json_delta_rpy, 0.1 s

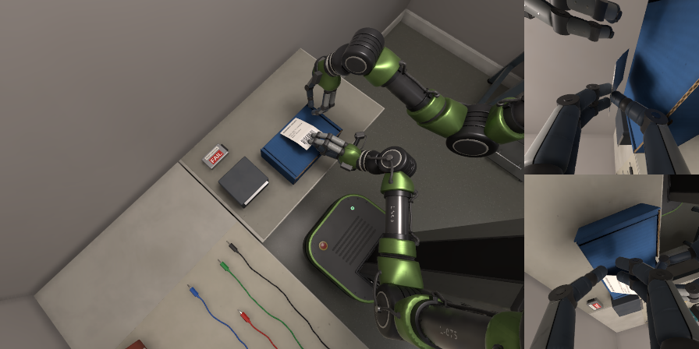R 527 -78 139, -7 30 -95, -95 26 15, 12, tips 0 -15 145, 12 14 147, -12 14 147. L 458 10 126, 97 22 -7, -7 -1 -100, 0, tips 0 6 144, 12 -7 146, -12 -7 146. Base. Camera 353 338 847, 21 -19 -96, -75 -66 -3

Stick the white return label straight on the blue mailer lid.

{"right": {"position": {"x": -0.7, "y": 13.6, "z": -4.8}, "rotation": {"roll": 2.8, "pitch": 0.3, "yaw": 0.3}, "grip": 0.10}, "left": {"position": {"x": -1.4, "y": 0.2, "z": -4.2}, "rotation": {"roll": 0.3, "pitch": 3.8, "yaw": 0.0}}}
